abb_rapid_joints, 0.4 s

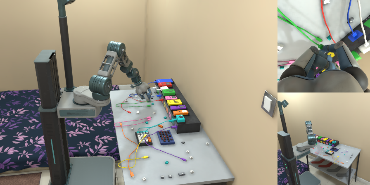R joints 41 -101 41 109 26 12 50, 524 197 59, 49 1 -87, 87 2 49, 0, tips 0 21 128, 9 0 152, 0 -19 95, -9 0 152. Torso joints 588. Base. Camera 322 -1707 1115, 6 89 -46, 100 -6 2
MoveAbsJ [41.2,-101.5,41.3,109.5,25.6,11.6,49.6], vmax, fine, tool0;
g_MoveTo 0.0;
Set_thumb [0.0,21.5,128.0];
Set_index [8.8,0.0,152.3];
Set_middle [0.0,-18.6,95.3];
Set_ring [-9.4,0.0,151.8];
Set_torso [587.6];
Set_base [0.0,0.0,0.0];

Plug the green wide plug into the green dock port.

MoveAbsJ [42.7,-102.8,45.1,107.4,25.4,9.8,50.2], vmax, fine, tool0;
Set_thumb [0.0,27.4,121.6];
Set_index [-7.9,0.0,140.6];
Set_middle [0.0,-23.3,98.0];
Set_ring [6.8,0.0,140.6];
Set_base [0.2,0.0,0.0];
